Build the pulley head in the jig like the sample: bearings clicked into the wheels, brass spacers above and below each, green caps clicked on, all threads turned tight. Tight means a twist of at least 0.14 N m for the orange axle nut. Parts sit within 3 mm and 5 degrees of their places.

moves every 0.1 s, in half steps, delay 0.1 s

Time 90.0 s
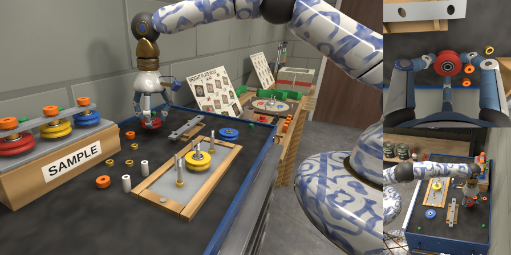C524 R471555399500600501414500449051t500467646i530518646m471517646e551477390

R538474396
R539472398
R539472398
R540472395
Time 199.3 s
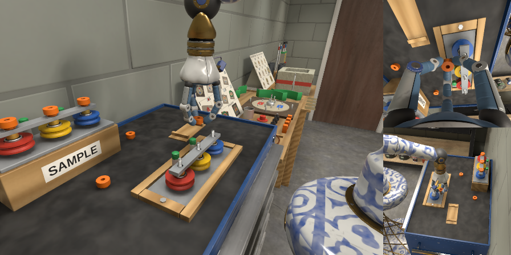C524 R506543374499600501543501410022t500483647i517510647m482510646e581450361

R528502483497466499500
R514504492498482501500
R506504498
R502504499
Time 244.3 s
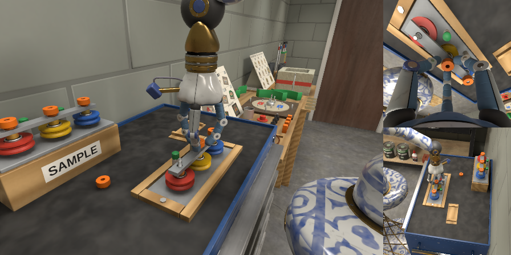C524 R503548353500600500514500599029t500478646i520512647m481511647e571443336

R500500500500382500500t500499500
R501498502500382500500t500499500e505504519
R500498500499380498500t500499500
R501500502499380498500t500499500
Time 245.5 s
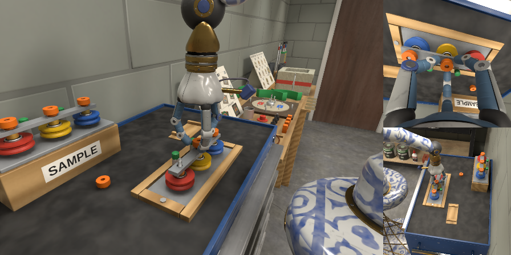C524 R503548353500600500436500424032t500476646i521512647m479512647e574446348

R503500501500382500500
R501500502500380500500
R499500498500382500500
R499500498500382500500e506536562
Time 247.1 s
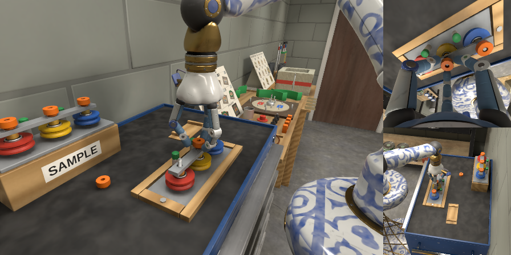C524 R504549353501600500600499506030t500477646i520512647m480511647e578466381

R500498500500530500500t500505500i496497500m505498500
R500498500500564500500t500499500i501500500m505498500
R500500500500600500500t500499500m505497500
R502500499500620500500t500507497i490496496m507495496
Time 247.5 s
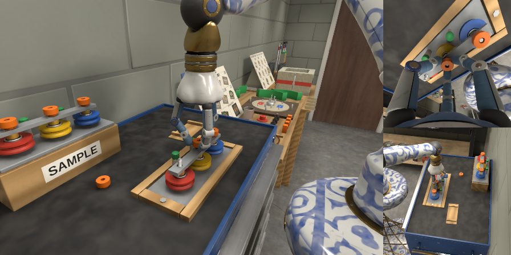C524 R504548353501600500596499471024t500479647i518509647m484510647e578463377

R500500500500622500500t500514494i483491492m514491491
R498500501500624500500t500519491i479488488m519487486e495460442
R500498500500624500500t500517492
R500498500500624500500m518487488
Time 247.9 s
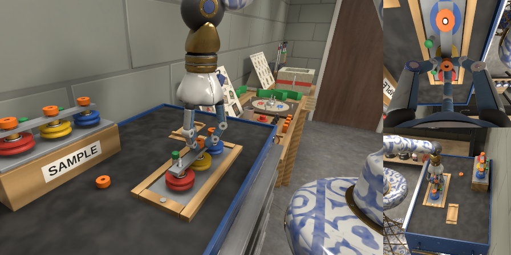C524 R504549353500600500539500408019t500481646i515509646m487510646e577454365

R500498500500624500500i482488489
R501498502500622500500
R501498502500624500500
R503498501500624500500e492486460
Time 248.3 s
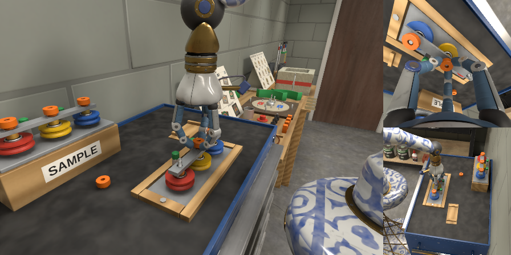C524 R503549353500600500453500412019t500481646i514509646m487510646e575447353

R503498501500626500500
R502498499500622500500
R502498499500624500500m517486488
R502498499500624500500
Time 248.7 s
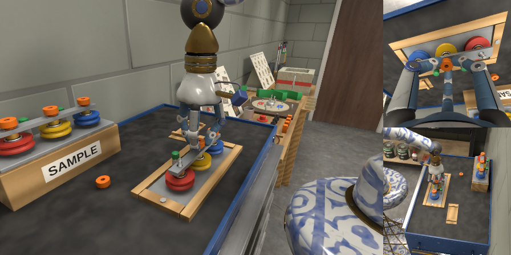C524 R503548353500600500402500482019t500481646i514509646m487510646e573445345

R504498499500624500500
R504498499498622501500
R503498497498624501500e498498490
R501498497499622498500
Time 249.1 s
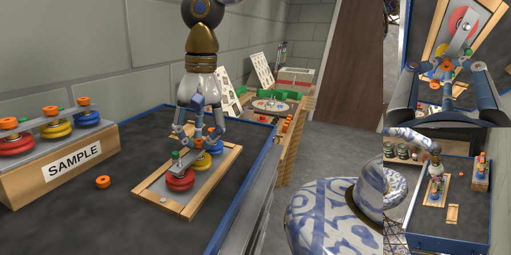C524 R503548354499600500424500565019t500481646i514509646m487510646e572444340

R501498497499622498500
R501498497500624500500
R501498497500624500500
R501498497500624500500m517485488
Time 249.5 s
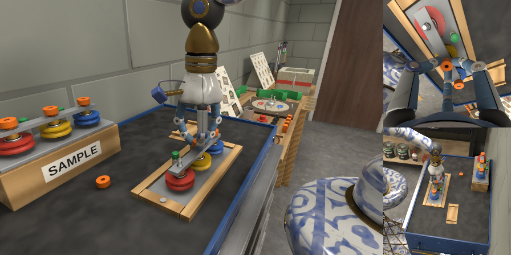C524 R503548354500600500503500600019t500481646i514509646m487510646e571443338

R499498498500622500500
R499498496500624500500
R499498496500614500500
R499498498500574500500
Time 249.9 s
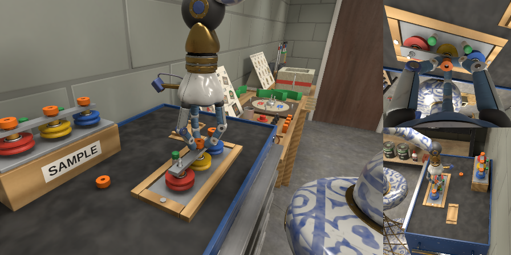C524 R504548354500600500579500561019t500481646i514509646m486510646e570443335

R499498498500530500500i482486488
hold
hold
R499498498500492500500t500513494i486490492m513489492
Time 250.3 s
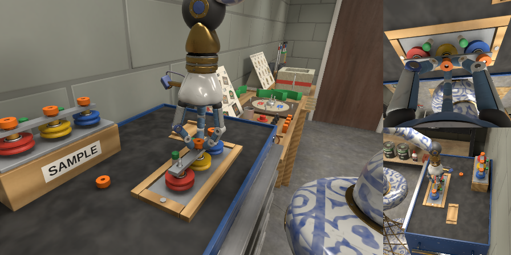C524 R504548353500600500591500541019t500481646i514509646m486510646e570443334

R497498499500486500500t500504499i495496498m504496498
R497498499500480500500t500499500i501500500m499500500
R499498498500468500500t500499500i501500500m499501500
R499500498502434499500t500498499i502500499m499501499e502502512
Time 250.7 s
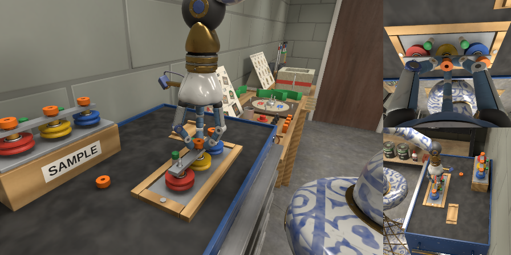C524 R503548353499600500587501550023t500480647i515511647m484511647e570443334

R499500498502398499500t500498499i502500499m499501499
R500500500499380498500t500496500i503500499m497502499
R500500500499376498500i503500500
R500500500500376500500t500499500i502500500
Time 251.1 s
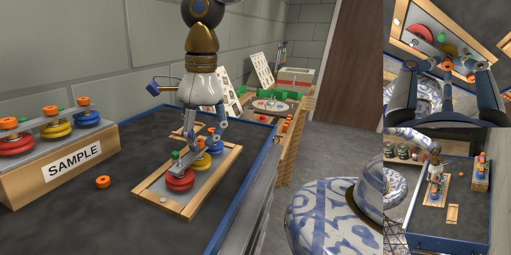C524 R503548353500600500533500594028t500477646i518512646m482512646e571443336

R500500500500374500500i502500500m498501500
R502500499500376500500t500499500m498500500
R501500502500376500500i501501501m498499501
R501500502500376500500e505504519
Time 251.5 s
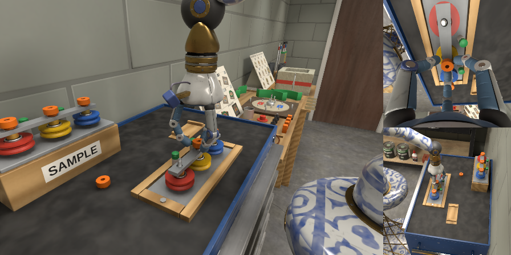C524 R503548353500600500447500585032t500476646i520512646m480513646e572443338

R500500500499378498500i501500501
R500500500499376498500
R500500500500378500500
R500498500500376500500e509506524
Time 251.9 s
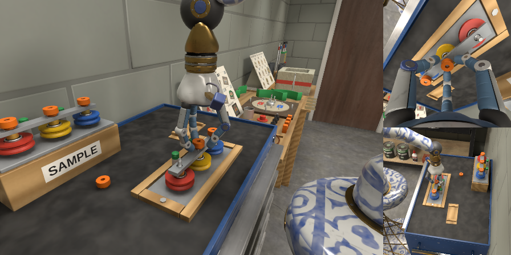C524 R503548353500600500401500512033t500475646i521512647m479512647e572444342

R500500500500376500500
R500500500500376500500
R499500498500378500500e510510537
R500498500500376500500
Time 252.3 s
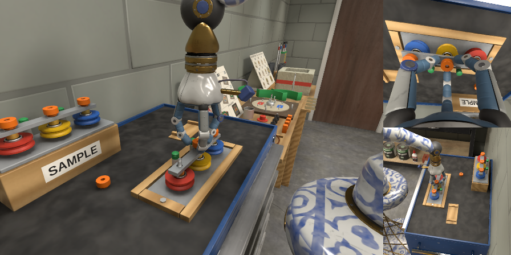C524 R503548353500600500428500430033t500475646i521512647m479512647e574446347

R501500502500376500500
R500500500500378500500
R499500498500378500500e510528560
R500500500500376500500
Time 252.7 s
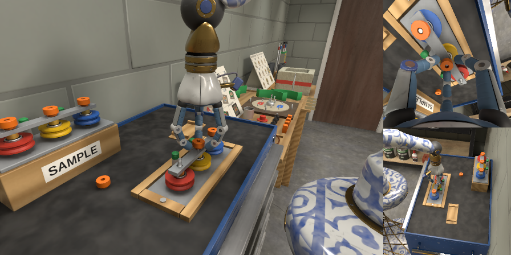C524 R503548353501600500508500400033t500475646i521512647m479512647e576449357

R501500502500376500500
R500500500500376500500
R500500500500376500500
R500500500500376500500
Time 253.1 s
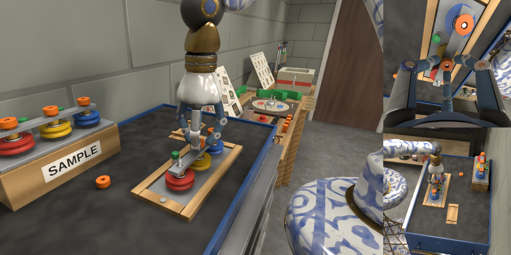C524 R504549353501600500583499445033t500475646i521512647m479512647e578457370

R502500499500386500500
R500500500500426500500
R500500500500472500500
hold
